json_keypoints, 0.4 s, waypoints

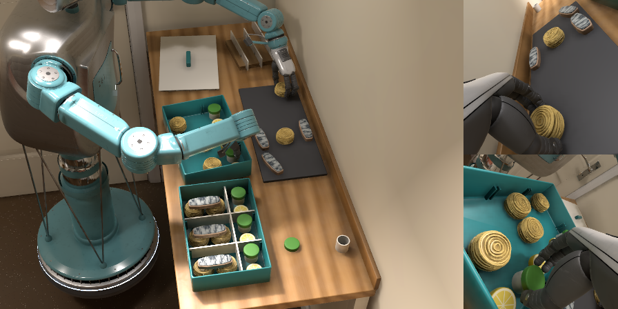R 542 -133 47, 16 13 -98, -64 77 0, 41, tips 15 19 124, 21 75 125, 4 75 125. L 665 185 32, 0 0 -100, -64 77 0, 50, tips 15 -15 124, 21 -80 125, 4 -81 125. Base. Camera 720 -1458 1386, -9 69 -71, 99 14 0
{"right": {"points": [522.9, -149.1, 164.1, 561.1, -156.5, 46.6, 522.3, -109.6, 46.8], "thumb": [15.2, 18.6, 124.4], "index": [21.5, 74.5, 125.2], "middle": [3.9, 74.5, 125.3]}, "left": {"points": [665.1, 185.5, 152.0, 642.9, 212.0, 32.0, 687.3, 158.3, 32.1], "thumb": [15.0, -15.5, 124.4], "index": [21.1, -79.7, 125.4], "middle": [3.8, -80.6, 124.6]}, "base": [0.0, 0.0, 0.000]}

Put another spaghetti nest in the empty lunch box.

{"right": {"points": [509.3, -173.7, 212.5, 548.5, -190.1, 94.8, 508.1, -131.8, 94.6], "thumb": [15.3, 13.4, 124.4], "index": [21.5, 78.9, 125.2], "middle": [3.9, 79.4, 125.2]}, "left": {"points": [662.8, 183.9, 156.6, 645.8, 204.3, 36.7, 679.6, 163.7, 36.6], "thumb": [16.1, -25.0, 123.5], "index": [21.1, -71.2, 124.4], "middle": [3.8, -76.2, 124.6]}, "base": [0.1, -0.2, 0.000]}
